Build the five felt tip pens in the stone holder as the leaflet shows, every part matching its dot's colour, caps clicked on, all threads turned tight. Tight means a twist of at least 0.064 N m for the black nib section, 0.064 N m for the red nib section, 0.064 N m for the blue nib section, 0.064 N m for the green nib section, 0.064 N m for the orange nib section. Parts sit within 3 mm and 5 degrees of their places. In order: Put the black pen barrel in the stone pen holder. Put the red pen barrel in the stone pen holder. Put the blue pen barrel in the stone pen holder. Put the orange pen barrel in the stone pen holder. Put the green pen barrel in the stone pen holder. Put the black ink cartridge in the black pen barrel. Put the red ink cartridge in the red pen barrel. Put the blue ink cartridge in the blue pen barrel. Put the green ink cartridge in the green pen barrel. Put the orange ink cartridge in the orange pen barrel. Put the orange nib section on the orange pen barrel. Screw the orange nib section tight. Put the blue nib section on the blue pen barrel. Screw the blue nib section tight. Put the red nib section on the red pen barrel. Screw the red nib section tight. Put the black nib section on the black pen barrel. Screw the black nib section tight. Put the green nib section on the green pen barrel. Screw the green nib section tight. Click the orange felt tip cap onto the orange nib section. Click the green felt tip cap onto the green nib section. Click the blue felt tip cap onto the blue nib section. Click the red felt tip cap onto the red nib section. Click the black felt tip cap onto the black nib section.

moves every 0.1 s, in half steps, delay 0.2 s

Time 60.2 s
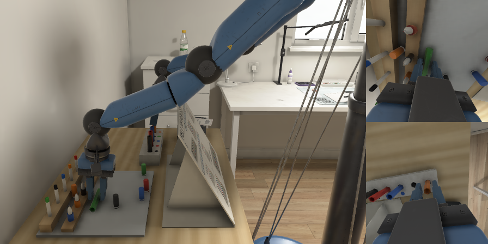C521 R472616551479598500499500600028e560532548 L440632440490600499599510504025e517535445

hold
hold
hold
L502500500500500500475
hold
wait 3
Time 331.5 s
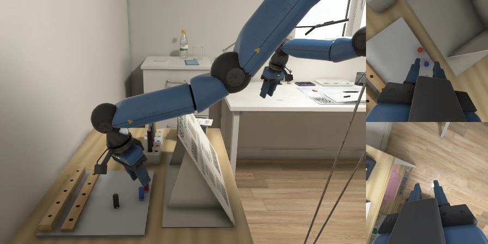C521 R596594582486595529583495556034e651525502 L473620442529591529571500430036e531536430

L502500501
hold
L500502500
L498514499
L498528499
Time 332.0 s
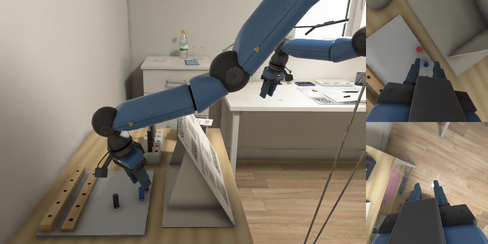C521 R596594582486595529583495556034e651525502 L474620442529591529571500430036e531536430

L500534500502500501500
L500530500
L500516500
L498504499
hold
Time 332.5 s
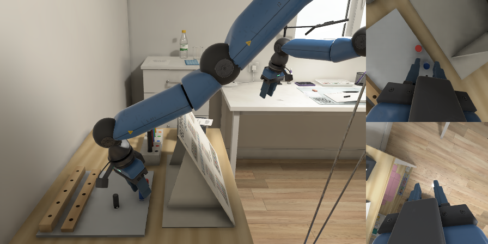C521 R596594582486595529583495556034e651525502 L473628442528591529571500430036e525532429

L500498500500500500464
hold
hold
hold
hold
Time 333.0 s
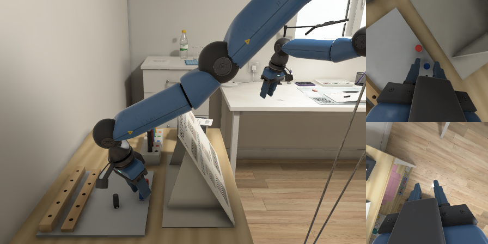C521 R596594582486595529583495556034e651525502 L473628442528591529571500430035e524531429

hold
hold
hold
L500482500
L500464500
L501454503
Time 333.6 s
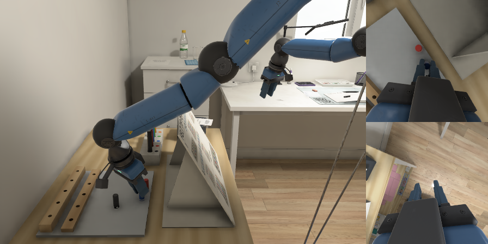C521 R596594582486595529583495556034e651525502 L473627442529591529571500430015e524531429

L499446512498500499500
L495440535498498496500
L492438560498494496500
L490442578496494495500
L490448588496494495500
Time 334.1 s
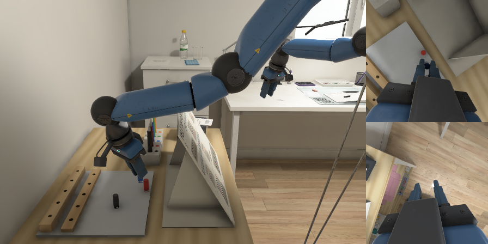C521 R596594582486595529583495556034e651525502 L472613447529592528572499431015e532537432

L491450591497492498500
L495452591498492499500
L500456595500494500500
L502460596502494501500
L502464596502492501500
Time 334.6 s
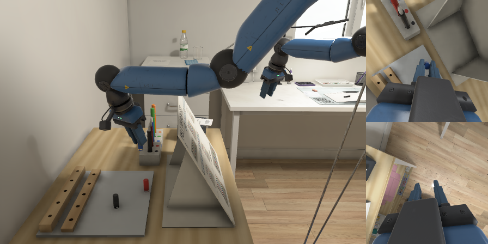C521 R596594582486595529583495556034e651525502 L470599472529592527577495436015e532537441

L502468599503492502500
L504474600503492502500
L505478601504492501500
L504480603503492502500
L507486602503492502500
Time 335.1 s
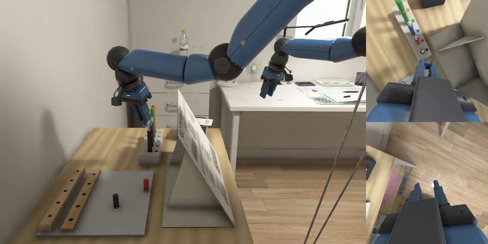C521 R596594582486595529583495556034e651525502 L471590503525592531582497442015e531533454

L508492598503490502500
L508498586503490502500
L507508561
L505516535502496501500
L503512514
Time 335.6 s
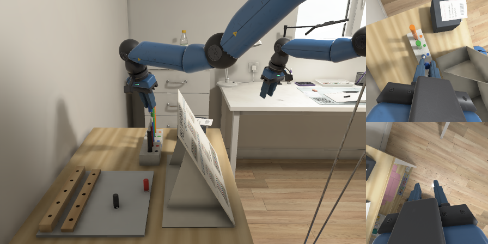C521 R596594582486595529583495556034e651525502 L473588526521591534586499448015e530529464

hold
hold
hold
hold
hold
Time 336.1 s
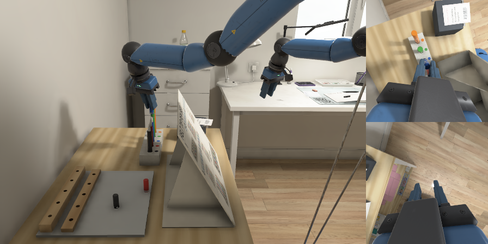C521 R596594582486595529583495556034e651525502 L474590529520591535586500450015e529527467

L498510499
L498520499
L498520499
L500518500
L500522500
L500524500
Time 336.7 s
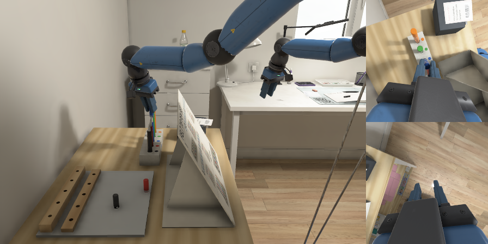C521 R596594582486595529583495556034e651525502 L473594529521591535586500450015e528526467

L500520500
L500514500
L501512498
L502518497
hold
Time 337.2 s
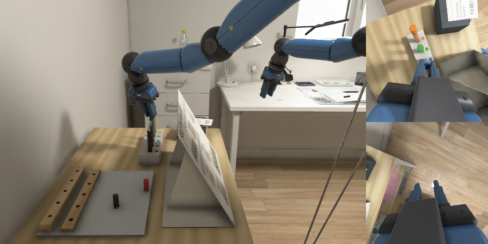C521 R596594582486595529583495556034e651525502 L473599529520591536586500450015e527525468

hold
L503508499
L503502499498500499512
hold
hold
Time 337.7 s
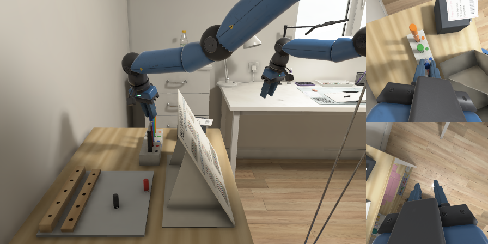C521 R596594582486595529583495556034e651525502 L473599529520591536586501450015e527525468

L504500498
hold
L500500500
hold
hold
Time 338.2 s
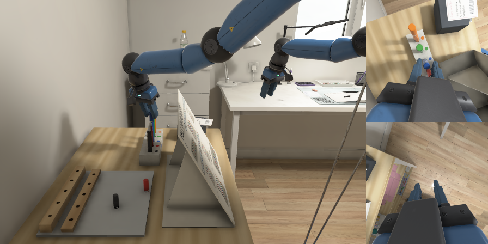C521 R596594582486595529583495556034e651525502 L473599529521591536586500450027e527525468

hold
L501480498500500500509
L501462498
L499458497
L501462491500502500500
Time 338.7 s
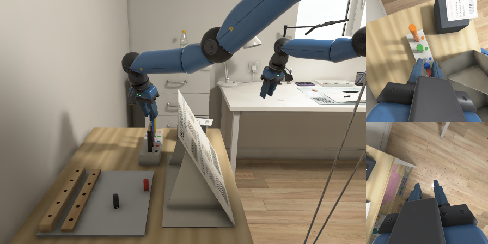C521 R596594582486595529583495556034e651525502 L473596529521591535586500450027e528527467

L499478470499506502500
L497498444498512503500
L495516419498516503500
L495526402498518503500
L498532394498520503500
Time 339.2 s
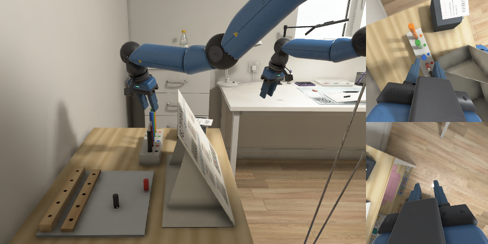C521 R596594582486595529583495556034e651525502 L473590522521592534584501446036e530530463

L499532392495522504500
L501534393494522501500
L501536396494522501500
L506540397496522499500
L506540397497522498500
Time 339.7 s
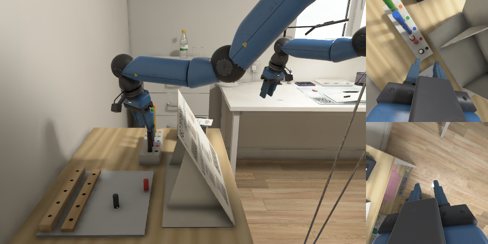C521 R596594582486595529583495556034e651525502 L472599493524593527572502430036e533536451

L509542396499522497500
L511542400501522498500
L514544410501520498500
L512546426501516498500
L507542451501512498500
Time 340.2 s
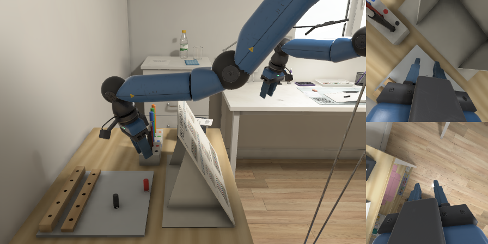C521 R596594582486595529583495556034e651525502 L474612462531593519554500416036e533538439

L502532480
L500518493
hold
L500500500
hold
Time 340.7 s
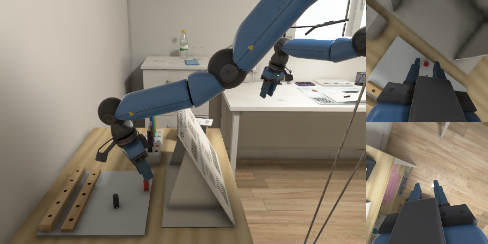C521 R596594582486595529583495556034e651525502 L476620453533593518548500412036e530536437

L500502500
L500514500
L500528500
L500534500
L497530501
